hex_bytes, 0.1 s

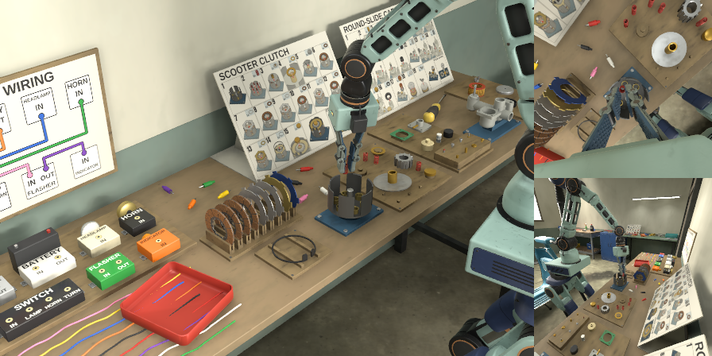R 166 824 1375, -4 98 18, 97 0 22, 12. Base. Camera 1778, -1 53 85, 100 2 0

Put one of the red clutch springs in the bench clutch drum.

7E3805886800800800EF8800800800
